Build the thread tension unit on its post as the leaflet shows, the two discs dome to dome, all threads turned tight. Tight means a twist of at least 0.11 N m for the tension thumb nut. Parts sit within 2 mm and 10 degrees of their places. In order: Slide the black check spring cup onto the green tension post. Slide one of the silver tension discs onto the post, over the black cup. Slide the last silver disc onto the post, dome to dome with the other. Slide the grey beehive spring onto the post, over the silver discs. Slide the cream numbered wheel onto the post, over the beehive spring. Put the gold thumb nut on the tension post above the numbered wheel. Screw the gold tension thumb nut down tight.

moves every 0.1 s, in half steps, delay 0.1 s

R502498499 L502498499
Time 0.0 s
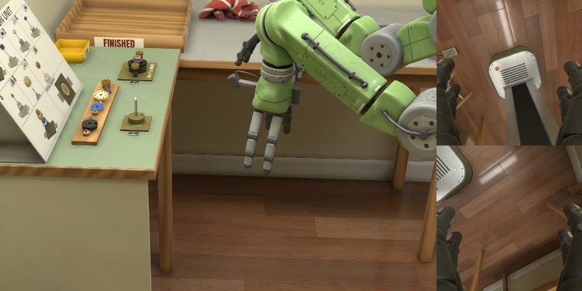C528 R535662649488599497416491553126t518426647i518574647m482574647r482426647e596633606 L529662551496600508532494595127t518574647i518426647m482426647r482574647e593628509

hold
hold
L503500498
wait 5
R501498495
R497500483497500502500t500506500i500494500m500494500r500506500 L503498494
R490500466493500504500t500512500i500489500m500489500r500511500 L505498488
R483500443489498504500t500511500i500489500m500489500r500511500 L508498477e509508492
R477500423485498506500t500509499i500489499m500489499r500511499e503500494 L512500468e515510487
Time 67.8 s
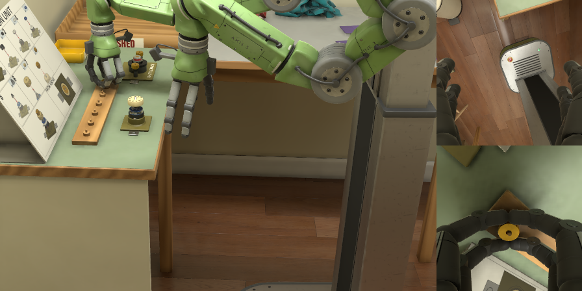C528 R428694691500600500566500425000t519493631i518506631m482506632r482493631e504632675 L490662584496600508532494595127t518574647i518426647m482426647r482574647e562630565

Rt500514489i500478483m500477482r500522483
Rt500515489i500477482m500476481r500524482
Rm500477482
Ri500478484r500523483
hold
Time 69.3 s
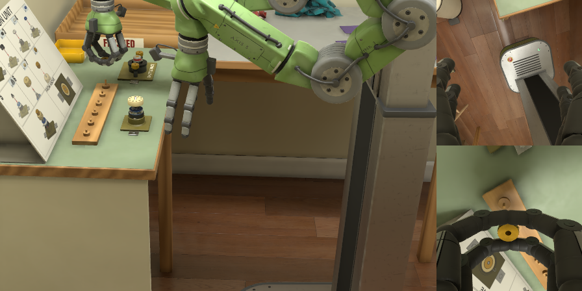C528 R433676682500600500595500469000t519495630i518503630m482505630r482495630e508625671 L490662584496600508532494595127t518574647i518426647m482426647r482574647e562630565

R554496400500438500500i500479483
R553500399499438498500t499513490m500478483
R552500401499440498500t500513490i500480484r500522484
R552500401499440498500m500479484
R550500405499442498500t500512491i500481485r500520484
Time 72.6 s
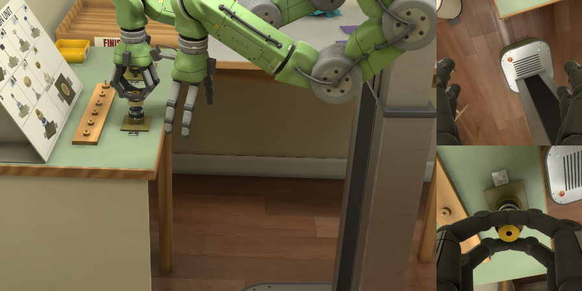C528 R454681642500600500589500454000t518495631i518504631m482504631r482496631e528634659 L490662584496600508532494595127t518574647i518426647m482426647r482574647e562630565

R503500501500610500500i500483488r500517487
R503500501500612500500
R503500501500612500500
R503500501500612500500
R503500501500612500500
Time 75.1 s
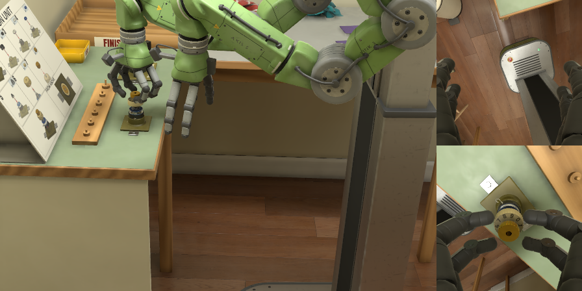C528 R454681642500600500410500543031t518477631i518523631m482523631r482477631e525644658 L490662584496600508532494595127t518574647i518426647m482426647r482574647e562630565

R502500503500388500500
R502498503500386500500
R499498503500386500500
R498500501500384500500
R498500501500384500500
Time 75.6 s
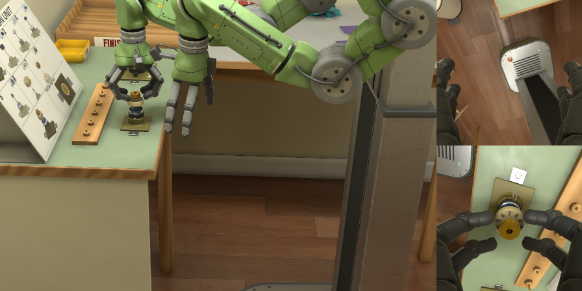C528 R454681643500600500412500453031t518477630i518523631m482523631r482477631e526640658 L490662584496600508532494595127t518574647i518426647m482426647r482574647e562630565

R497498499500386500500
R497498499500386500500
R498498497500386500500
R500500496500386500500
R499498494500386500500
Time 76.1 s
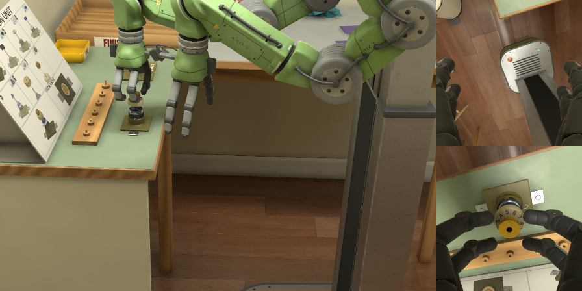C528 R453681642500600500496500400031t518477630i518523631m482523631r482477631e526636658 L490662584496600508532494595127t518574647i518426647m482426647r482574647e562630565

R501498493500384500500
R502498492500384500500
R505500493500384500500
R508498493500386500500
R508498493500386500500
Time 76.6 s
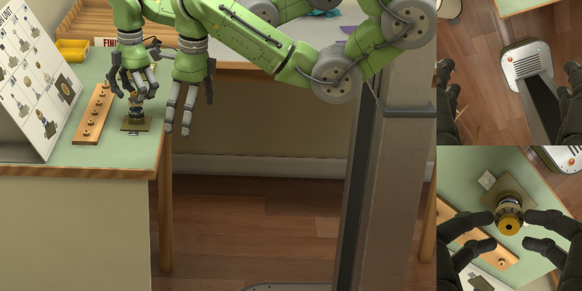C528 R453681640501600500585500447031t518477630i518523631m482523631r482477631e527631658 L490662584496600508532494595127t518574647i518426647m482426647r482574647e562630565

R510498494498384501500
R511500496498384501500
R513500499501386502500
R514500501500386500500
R514498504500386500500e511500503
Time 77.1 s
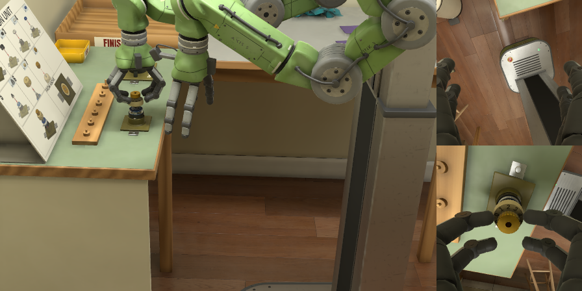C528 R456681639500600500588500547031t518477630i518523631m482523631r482477631e530627658 L490662584496600508532494595127t518574647i518426647m482426647r482574647e562630565

R511498507500384500500e509508504
R510498510500386500500e509508504
R510498513500384500500e509502504
R508500514500384500500e507502505
R506500515500384500500e505500504
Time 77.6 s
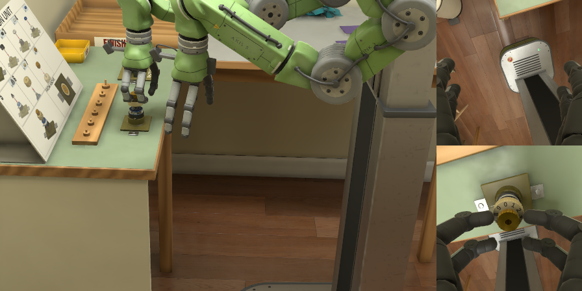C528 R458681642500600500503500600031t518477630i518523631m482523631r482477631e532629659 L490662584496600508532494595127t518574647i518426647m482426647r482574647e561630565

R502498515500384500500t500505500i500495500m500495500r500505500e502500503
R497498515500386500500e498496504
R496500514500410500500i500495500m500495500r500505500
R499500507500454500500t500503500i500496500m500496500r500504500
Rt500503498i500492496m500492496r500508496
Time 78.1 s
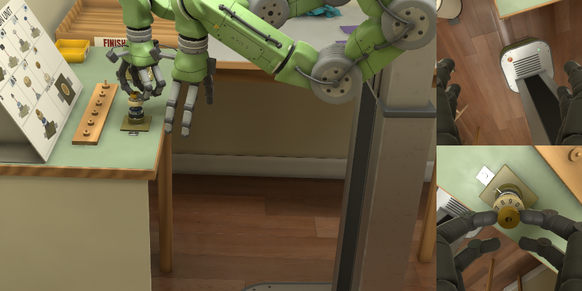C528 R457681645500600500429500570022t518481630i518519631m482518631r482482630e532627660 L490662584496600508532494595127t518574647i518426647m482426647r482574647e561630565

Rt500509494i500483490m500484490r500515491
Rt500511493i500479487m500482488r500518489
R502498499t500509495i500483490m500490494r500510494
R503496498500508500500t500509497i500485494m500497501r500504501
R506496494500546500500t500507498i500488496m500499503r500501502
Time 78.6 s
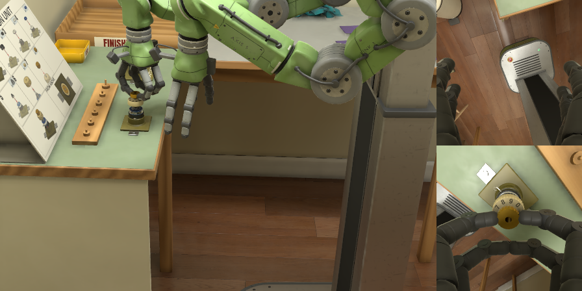C528 R457681645500600500430500571018t518483630i518517630m482506624r482494625e532628660 L490662584496600508532494595127t518574647i518426647m482426647r482574647e562630565

R509498488500588500500t500505498i500490497m500502503r500498503
R509498483500610500500t500504498i500492497m500503502r500497502
R506500483500614500500t500503498i500494497m500504502r500496502
R502500483500614500500t501502499i500495498m500505502r500495502
R497500483501616502500i500496498
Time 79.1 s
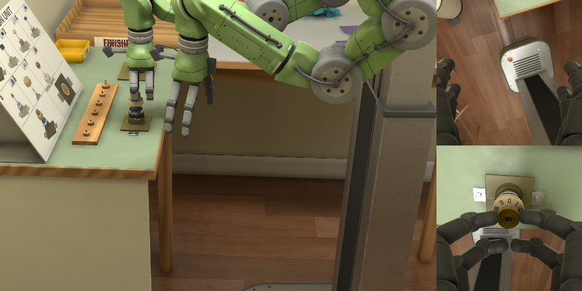C528 R459681641500600500515500599020t518481630i518517631m482510628r482490628e532632659 L490662584496600508532494595127t518574647i518426647m482426647r482574647e561630565

R493500483501616502500t500502499m500504501r500496501
R492498486500614500500t500501499i500497499m500503501
R489498488500616500500t500501500r500498501
R486500492500616500500i500497499
R484500496500616500500
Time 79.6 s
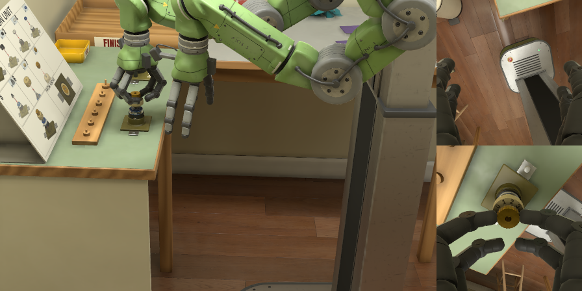C528 R456681638500600500593500536021t519481631i518518631m482514629r482486630e528637657 L490662584496600508532494595127t518574647i518426647m482426647r482574647e561630565

R483498498500614500500t500502499i500496498
R485498502500614500500m500499500r500501500
R485500506498616501500t500503499i500495498r500501499
R487500510500616500500m500498500
R489498513500614500500i500495498r500501499
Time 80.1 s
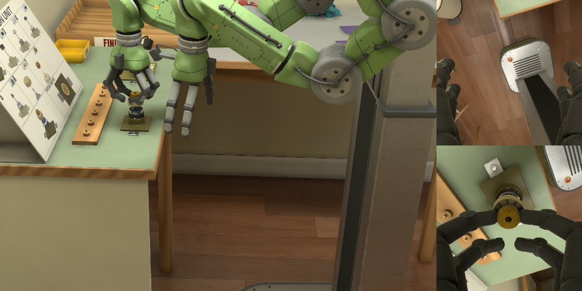C528 R451681638500600500578500437020t519481631i518518631m482513629r482486629e523641657 L490662584496600508532494595127t518574647i518426647m482426647r482574647e561630565

R492498514500614500500e489506501
R496498516500614500500
R499500519500616500500t500502499m500501500
R501500518500616500500r500499501
R505498518500614500500i500496499
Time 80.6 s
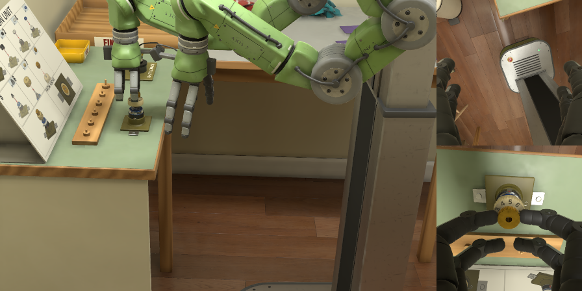C528 R450681643500600500485500401020t519482631i518518631m482513629r482487629e521644658 L490662584496600508532494595127t518574647i518426647m482426647r482574647e562630565

R509498516500614500500m500501500
R513500515500616500500
R514500513500614500500
R517500509500614500500t500501499
R519498505500614500500
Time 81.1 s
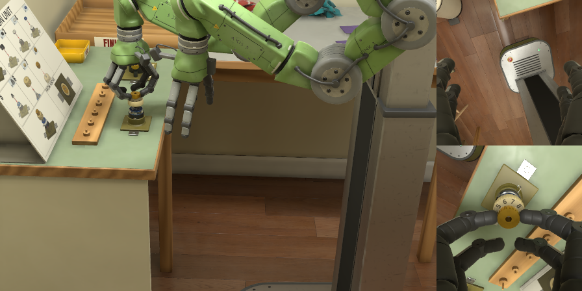C528 R452681646500600500407500464021t519481631i518518631m482514630r482486630e523647659 L490662584496600508532494595127t518574647i518426647m482426647r482574647e562630565

R520498503500616500500
R520500498500614500500i500497499
R519500494500616500500t500501500i500499500
R517498493500608500500t500499500i500501500
R511500496499568498500m500502500r500498500
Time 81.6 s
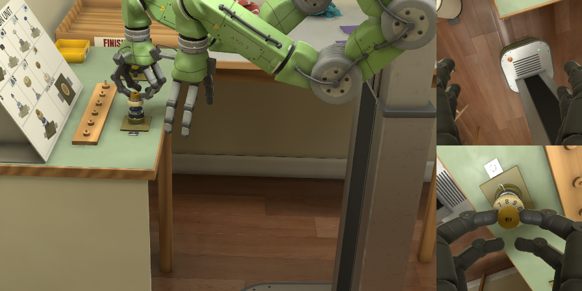C528 R457681645500600500421500561022t519481631i518519632m482514630r482486630e527647659 L490662584496600508532494595127t518574647i518426647m482426647r482574647e562630565

R505500497500526500500t500498500i500502500m500503500r500497500
R502500499500504500500t500497500i500502500m500504500r500496500
Rt500495500i500505499m500507500r500493500
Rt500498500i500504499m500506501
R503498501i500502499m500505501
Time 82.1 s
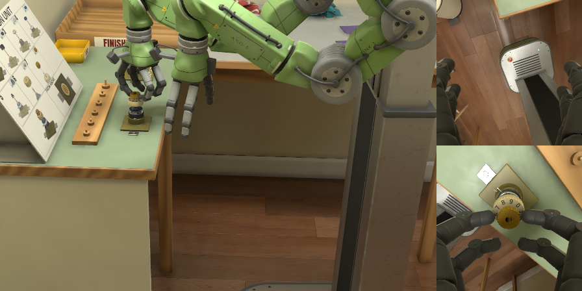C528 R457681645500600500429500570031t519476631i518523631m482520630r482480630e527646659 L490662584496600508532494595127t518574647i518426647m482426647r482574647e562630565

R501498502500492500500
R496498505500454500500r500499501
R491498508500412500500
R488500507500390500500
R486500503500386500500
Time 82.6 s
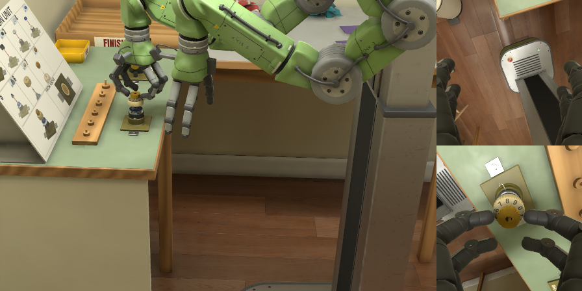C528 R455681646500600500403500524031t519477631i518524631m482523630r482477631e526644660 L490662584496600508532494595127t518574647i518426647m482426647r482574647e562630565

R484498500500384500500
R484498496498384501500
R486498492498386501500
R488498491501386502500
R490498487501386502500
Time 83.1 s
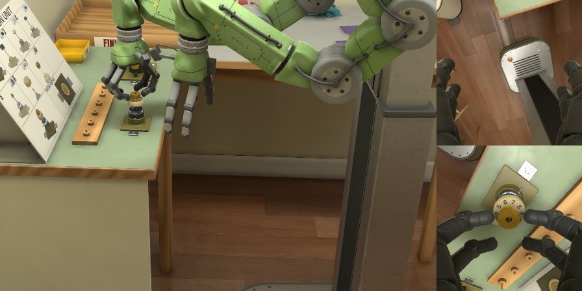C528 R451681645500600500431500428031t519477631i518524631m482523630r482477631e523640659 L490662584496600508532494595127t518574647i518426647m482426647r482574647e562630565

R494498485500384500500
R497498483500384500500
R500498484500386500500
R504500484500386500500
R507498484498386501500
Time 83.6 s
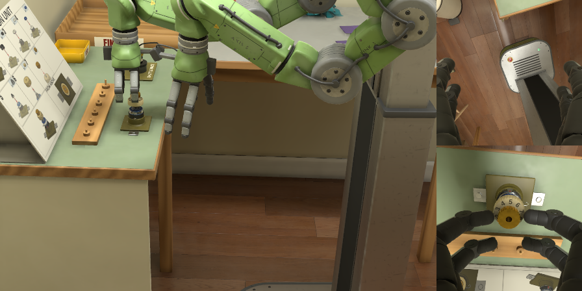C528 R450681641500600501528500404031t519477631i518524631m482523630r482477631e523635657 L490662584496600508532494595127t518574647i518426647m482426647r482574647e562630565

R512498484498386501500
R514498488500384500500
R516500491500384500500
R518500492500386500500
R519500496500386500500
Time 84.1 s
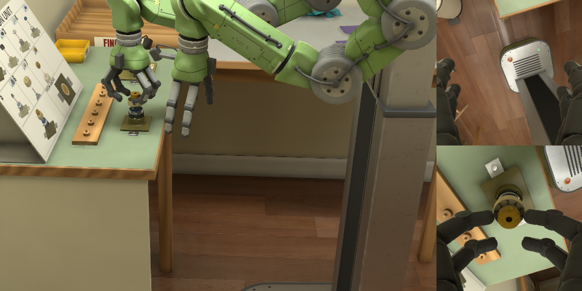C528 R453681638500600500597500476031t519477631i518524631m482523630r482477631e526632657 L490662584496600508532494595127t518574647i518426647m482426647r482574647e562630565

R519498501500384500500
R519498505500384500500
R518498508500386500500
R515498510500386500500
R514500513498386501500e515494505
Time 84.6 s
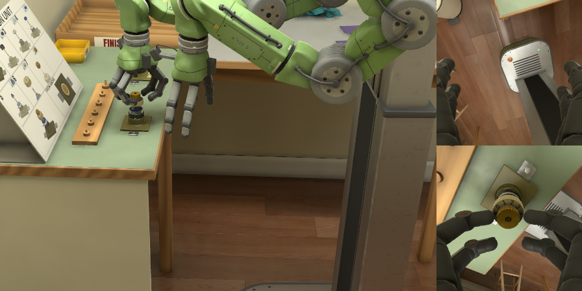C528 R457681639500600500569500572031t519477631i518524631m482523630r482477631e531627659 L490662584496600508532494595127t518574647i518426647m482426647r482574647e561630565

R511500515498384501500e510504506
R507500517500386500500e507506505
R504498519500384500500e502500503
R501498518500384500500t500503500i500497500m500497500r500503500e500496504
R496498516500386500500t500506500i500495500m500495500r500505500e498494504
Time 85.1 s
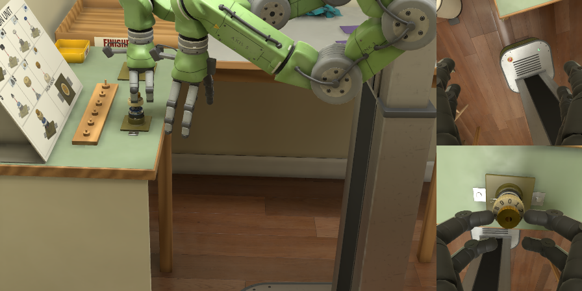C528 R458681643500600500472500596030t519477631i518523631m482522630r482478631e533628660 L490662584496600508532494595127t518574647i518426647m482426647r482574647e561630565

R495500515500394500500i500495500r500505500e495498503
R496498509500430500500i500495500m500495500r500505500e497502502
Rt500499499i500498499m500498499r500502499
R501498502501496502500t500505496i500490494m500491495r500509494
Rt500510493i500483490m500485491r500515490
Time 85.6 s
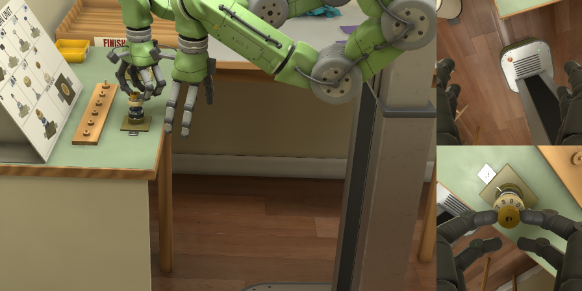C528 R457681645500600500428500570022t519481630i518518630m482515629r482485629e532628660 L490662584496600508532494595127t518574647i518426647m482426647r482574647e561630565

R502498499500500500500i500483490r500515491
Rt500511495i500483492m500490496r500510496
Rt500508497i500488495m500499501r500501502
Rt500507498i500490497m500500502r500500503
Rt499505498i500492497m500502502r500497502
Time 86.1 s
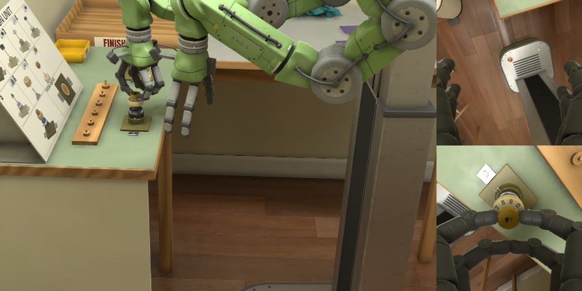C528 R457681645500600500428500570020t519482630i518517630m482507626r482494626e532628660 L490662584496600508532494595127t518574647i518426647m482426647r482574647e562630565

R503498501t499504498i500494497m500504502r500496502
R504498502t500503499i500495498m500504502r500495502
Rt500502499i500496498m500505502r500496502
R503498501r500496502
Rt500502499i500497499m500503502
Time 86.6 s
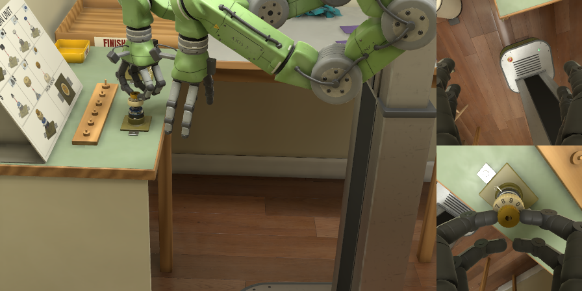C528 R457681645500600500428500570021t518481631i518518631m482513629r482488629e532628660 L490662584496600508532494595127t518574647i518426647m482426647r482574647e561630565

Rm500502501r500497501
R505498497500524500500t500501499i500497499m500502501
R508500491500570500500
R510500485500602500500
R507498484500614500500t500503499i500496498m500499499r500501500
R504498482500614500500r500502500
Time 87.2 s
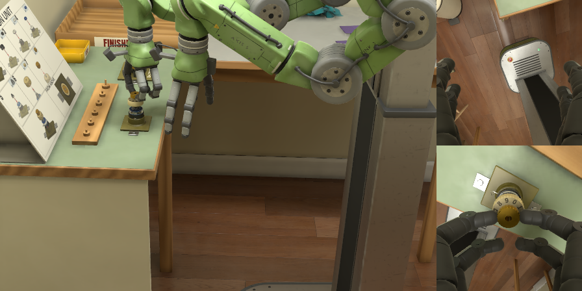C528 R459681643500600500474500596021t518481631i518518631m482515630r482486630e532631660 L490662584496600508532494595127t518574647i518426647m482426647r482574647e562630565

R499500482501614502500i500496498m500498499
R496498484501616502500i500495498r500502499
R494498485500616500500
R491498489500616500500
R488498491500614500500i500496498
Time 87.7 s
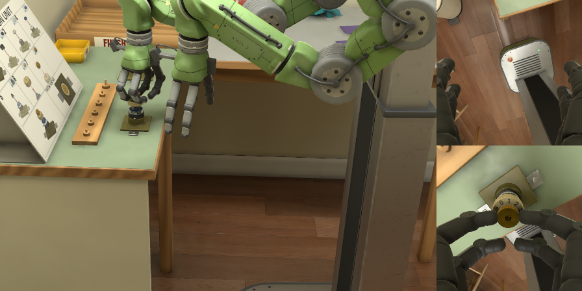C528 R457681639500600500570500571020t518481631i518518631m482513629r482488629e529636658 L490662584496600508532494595127t518574647i518426647m482426647r482574647e561630565

R485500495500614500500i500497499r500499501
R485498497500614500500m500501501
R485498502500616500500t500502499
R485500506500616500500r500499500
R487500510500616500500i500498499m500502500r500498500
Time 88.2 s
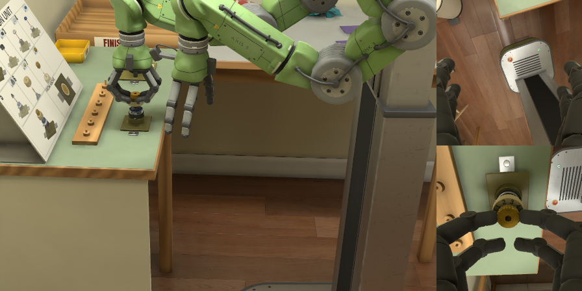C528 R453681638500600500597500475021t518481631i518518631m482513630r482487630e524640657 L490662584496600508532494595127t518574647i518426647m482426647r482574647e562630565

R488498511501614502500t500501499
R492498514501614502500e489506504
R494498517500614500500t500502499i499496498m500499500r500501500e494498506
R496498518498614501500t500503498i499495497m500498499r500502499e497498506
R498498517500616500500t500504499i499494497m500497499r500503499e499500505
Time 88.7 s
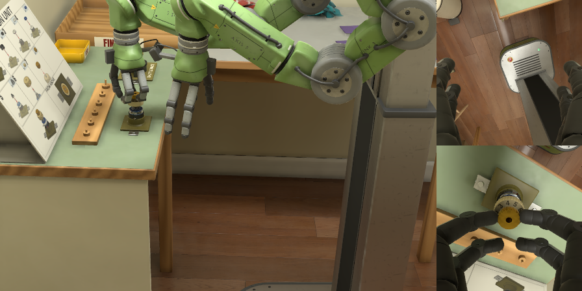C528 R450681641500600500526500404021t518481631i518519631m482515630r482486630e522642657 L490662584496600508532494595127t518574647i518426647m482426647r482574647e562630565

R503500517500616500500e501500506
R505498518500616500500t500503499i499494497e504500507
R510498517500614500500t500502499i499494498e508500507
R513498515500614500500i499495498e511500507
R516500512500614500500i499495498m500501500r500499500
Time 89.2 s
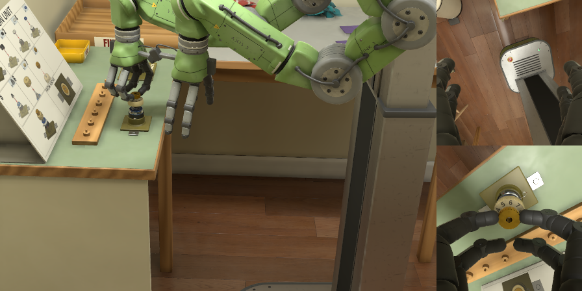C528 R451681645500600500430500429020t518482631i518518631m482512629r482488629e524642659 L490662584496600508532494595127t518574647i518426647m482426647r482574647e562630565

R517500509500616500500t500501500i499496498m500502501r500498501
R518500508500616500500i499496498
R520498503500616500500i499497499m500502501r500498501
R521500500500616500500t500501499i500498499m500501500r500499500
R519500494500614500500t500500499i500499500m500499499r500501499
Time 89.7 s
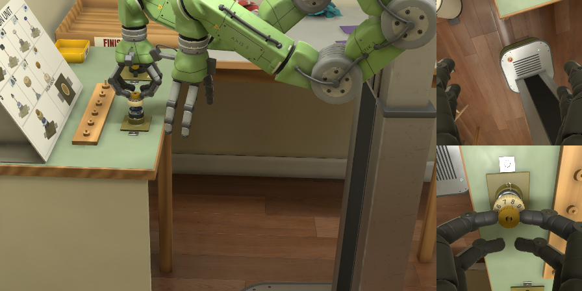C528 R455681646500600500403500526021t518482631i518519631m482514630r482486630e526646659 L490662584496600508532494595127t518574647i518426647m482426647r482574647e562630565

R515500494500590500500t500499499i500501500m500500499r500500499
R509498495500546500500t500498500i500502500m500501500r500499500
Rt500498500i500503500m500502500r500498500
Rt500497500i500503500m500503500r500497500
Rt500497500i500504500m500507501r500492501
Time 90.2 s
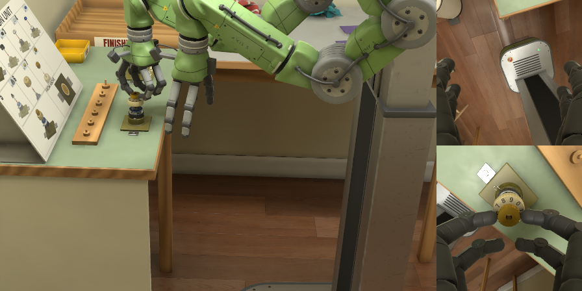C528 R457681645500600500429500570027t518479631i518521631m482515629r482485629e528646659 L490662584496600508532494595127t518574647i518426647m482426647r482574647e562630565

Ri500502499m500507501
Rr500494501
R501500502500492500500m500503501r500497501
R496500505500454500500
R489498509500412500500
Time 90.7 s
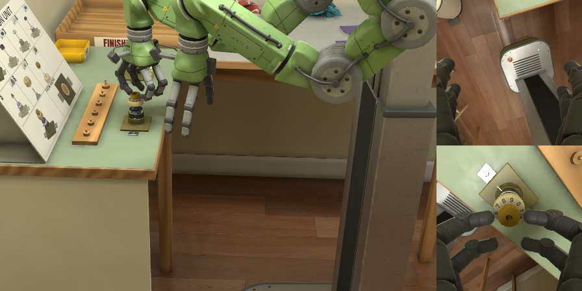C528 R457681645500600500425500566031t518477631i518523630m482522630r482478630e527646659 L490662584496600508532494595127t518574647i518426647m482426647r482574647e562630565

R485498506500390500500
R486500503500384500500
R486498499500384500500
R485498497500384500500
R486498492498386501500
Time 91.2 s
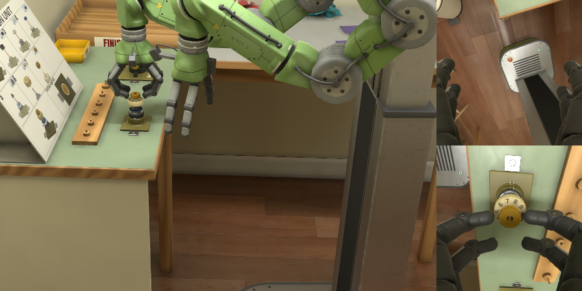C528 R453681646501600500404501472031t518477631i518523630m482522631r482478630e525641659 L490662584496600508532494595127t518574647i518426647m482426647r482574647e562630565

R487498489498386501500
R490498487500386500500
R494498485501384502500
R497498483499386503500
R500498484500386500500
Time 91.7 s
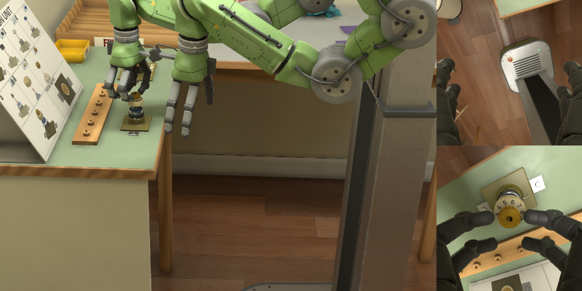C528 R450681643500600500476500403031t518477631i518523630m482522631r482478630e523637658 L490662584496600508532494595127t518574647i518426647m482426647r482574647e562630565

R504500484500384500500
R507500484500386500500
R510498485500386500500
R514498488500386500500
R517498490498384501500
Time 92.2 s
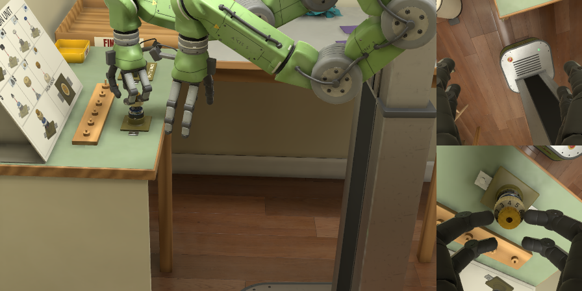C528 R451681639500600500572500431031t518477631i518523630m482522631r482478630e525633657 L490662584496600508532494595127t518574647i518426647m482426647r482574647e562630565

R519498494500384500500
R519498496500386500500
R519500501500386500500
R518500504500386500500
R517500506500384500500
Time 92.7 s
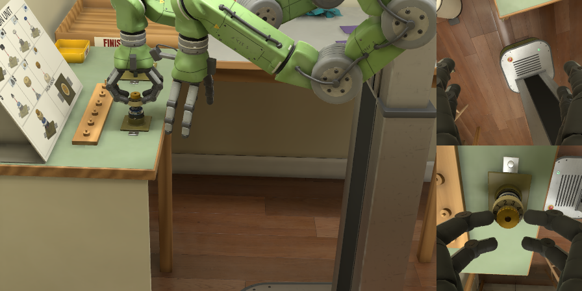C528 R456681638500600500596500528031t518477631i518523630m482522631r482478630e529629658 L490662584496600508532494595127t518574647i518426647m482426647r482574647e562630565

R516498512500384500500
R515498514500386500500
R511498515500386500500e510494506
R507500517500384500500e506504506
R503500517500386500500e503508505
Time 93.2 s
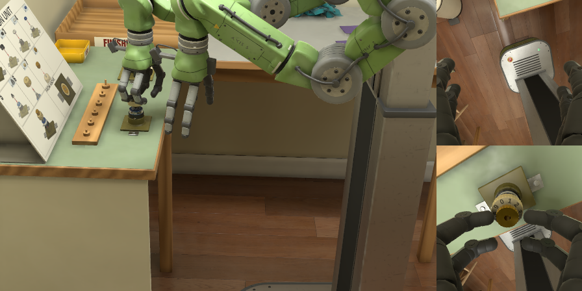C528 R459681641500600500514500599031t518477631i518523630m482522631r482478630e533627660 L490662584496600508532494595127t518574647i518426647m482426647r482574647e561630565

R499498519500386500500t500504500i500497500m500497500r500503500e500498504
R496498516500384500500t500506500i500495500m500495500r500505500e498494504
R495498515500392500500e495496503
R496500509500432500500t500504500i500495500m500496500r500504500e496500500
R500500504500474500500t500501498i500496498m500496498r500504498e498500501
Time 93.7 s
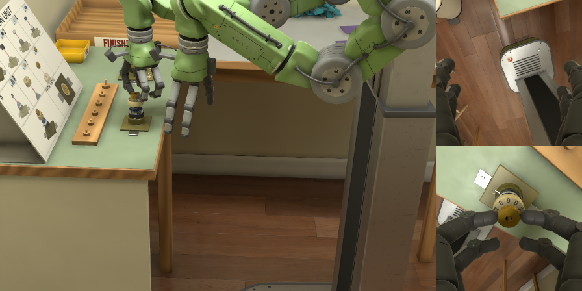C528 R457681645500600500432500573023t518481631i518520631m482518631r482482630e532627660 L490662584496600508532494595127t518574647i518426647m482426647r482574647e561630565

Rt500507495i500488493m500488493r500512493
Rt500512492i500481488m500482489r500518489
Rt500511494i500483490m500486492r500514492
R502496499t500511496i500483493m500492498r500508498
R504496495500526500500t500508497i500487495m500497501r500503501
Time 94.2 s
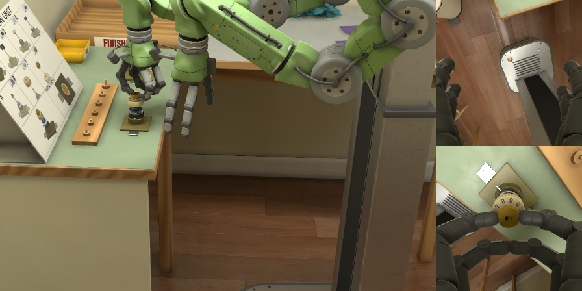C528 R457681645500600500428500570019t518483629i518517629m482507624r482493624e532627660 L490662584496600508532494595127t518574647i518426647m482426647r482574647e562630565

R508496491500570500500t500507498i500490497m500500502r500500502
R508498486500602500500t500505498i500492497m500502502r500498502
R507500484500612500500t501504498i500494498m500504502r500496502
R504500482500614500500t501503498i500495498m500505502r500495502
R500500484500616500500t500502499i500496499m500505502r500495502
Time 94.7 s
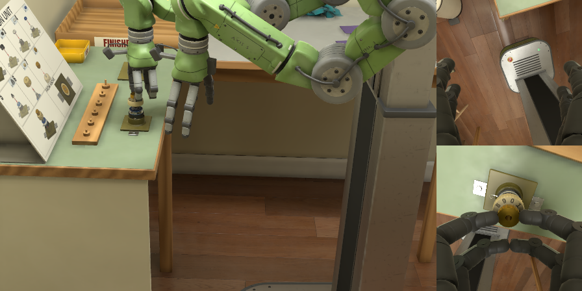C528 R459681642500600500494500600020t518482631i518518631m482509628r482491628e532631660 L490662584496600508532494595127t518574647i518426647m482426647r482574647e561630565

R496500484500616500500i500497499
R492500486500616500500t500502499i500498499m500503501r500497501
R489500488500616500500
R488500491500614500500t500502499
R485498495500614500500m500502500r500498500
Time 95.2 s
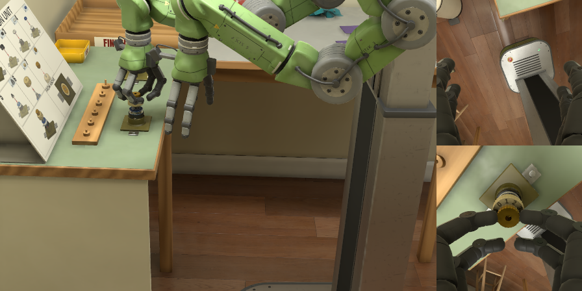C528 R456681638500600500589500546021t519481631i518518631m482514630r482486630e529636658 L490662584496600508532494595127t518574647i518426647m482426647r482574647e562630565

R486498499500616500500m500501500r500499500
R485500502500616500500t500503499i500496499m500499500r500501500
R487500505500614500500t500504498i500494498m500497499r500503499
R486498508500614500500t500505498i500494497m500496498r500504498
R488498511500616500500r500503499
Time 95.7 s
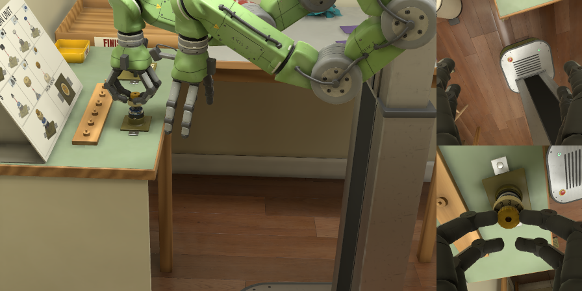C528 R452681638500600500590500455020t518481631i518518631m482513629r482487629e523640657 L490662584496600508532494595127t518574647i518426647m482426647r482574647e562630565

R490498515500616500500t500504499i500495498m500499500r500501500
R493498516500614500500t500503499m500501501r500499501
R496498518500614500500t500502499i500496498e494506506
R501498518500616500500m500502501r500498501e501500506
R505500518501614502500t500501499i500497499m500502501r500498501e504498507
